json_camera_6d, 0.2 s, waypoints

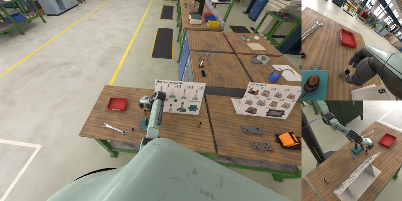R -49 71 1002, 0 61 79, -78 -49 38, 39, tips 19 27 149, 30 85 150, 8 85 150, -13 49 78. Base. Head -62 52. Camera 926, 0 -62 -79
{"arm": {"position": [-0.049, 0.071, 1.002], "rotation": [-0.621, 0.619, -0.481, -0.783, -0.491, 0.381], "gripper": 0.039, "thumb": [0.019, 0.027, 0.149], "index": [0.030, 0.085, 0.150], "middle": [0.008, 0.085, 0.150], "ring": [-0.013, 0.049, 0.078]}, "base": [0.000, 0.000, 0.000], "head": [-1.083, 0.906]}

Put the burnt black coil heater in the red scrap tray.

{"arm": {"position": [-0.047, 0.063, 0.958], "rotation": [-0.626, 0.613, -0.483, -0.780, -0.491, 0.388], "gripper": 0.041, "thumb": [0.019, 0.026, 0.149], "index": [0.030, 0.086, 0.150], "middle": [0.008, 0.086, 0.150], "ring": [-0.013, 0.048, 0.080]}, "base": [0.000, 0.000, 0.000], "head": [-1.076, 0.907]}
